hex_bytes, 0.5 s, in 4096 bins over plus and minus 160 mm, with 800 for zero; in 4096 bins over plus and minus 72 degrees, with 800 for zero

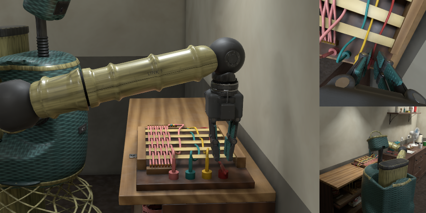R 152 355 917, 0 100 1, 100 -1 4, 18. Base. Camera 432, 0 26 97, 100 0 0

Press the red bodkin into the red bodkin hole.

78680989C81543D815D64800800800
